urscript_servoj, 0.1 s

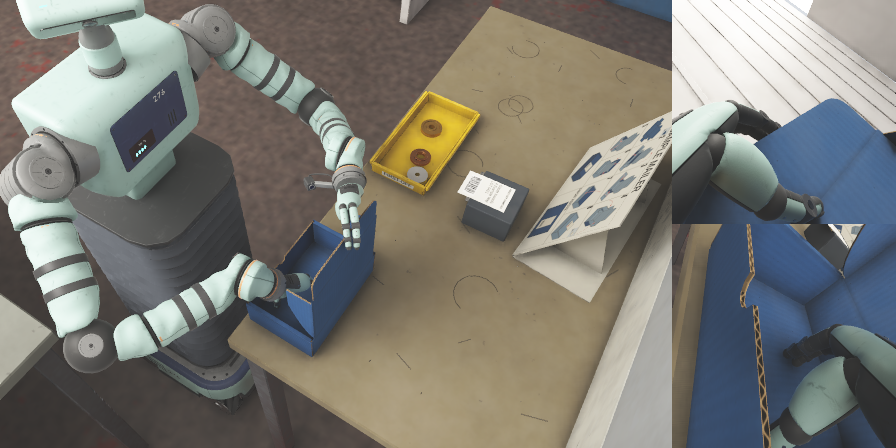R joints 50 43 -64 106 63 -59 38, 445 -52 913, 3 2 -100, 63 78 3, 81, tips 13 -10 102, 18 88 105, 3 90 105. L joints 42 27 -28 103 66 -28 -2, 543 -14 1163, 51 -67 -54, -32 44 -84, 57, tips 13 -5 104, 18 -74 105, 3 -74 105. Torso joints 329. Base. Camera 816 -519 2063, -29 48 -83, 85 52 0
servoj([0.8797, 0.7563, -1.1100, 1.8444, 1.0997, -1.0278, 0.6616]) # right
rq_move(0) # right
set_thumb([0.013, -0.010, 0.102]) # right
set_index([0.018, 0.088, 0.105]) # right
set_middle([0.003, 0.090, 0.105]) # right
servoj([0.7285, 0.4742, -0.4821, 1.7909, 1.1450, -0.4961, -0.0417]) # left
rq_move(75) # left
set_thumb([0.013, -0.005, 0.104]) # left
set_index([0.018, -0.074, 0.105]) # left
set_middle([0.003, -0.074, 0.105]) # left
set_torso([0.329])
set_base([0.000, 0.000, 0.0000])

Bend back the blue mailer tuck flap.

servoj([0.8750, 0.7418, -1.1220, 1.8155, 1.1019, -1.0253, 0.6544]) # right
rq_move(28) # right
set_thumb([0.016, -0.005, 0.103]) # right
set_index([0.018, 0.089, 0.104]) # right
set_middle([0.004, 0.084, 0.108]) # right
servoj([0.7126, 0.5210, -0.5900, 1.7669, 1.2440, -0.1735, -0.2920]) # left
rq_move(81) # left
set_middle([0.004, -0.073, 0.105]) # left
